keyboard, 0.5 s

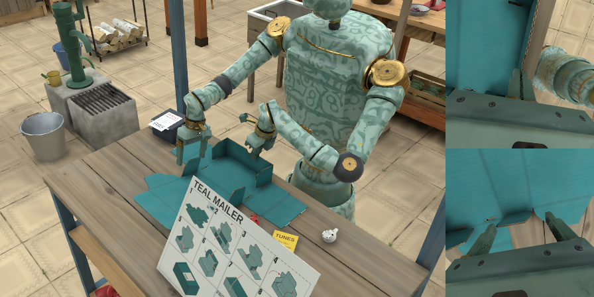R -117 914 1147, -14 98 -16, -70 -21 -68, 94. L 106 930 1174, -20 97 17, 72 2 70, 2. Base. Camera 1001, 0 61 80, 100 1 0

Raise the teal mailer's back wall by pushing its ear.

R> d1 f15 w3 j2 L> x2
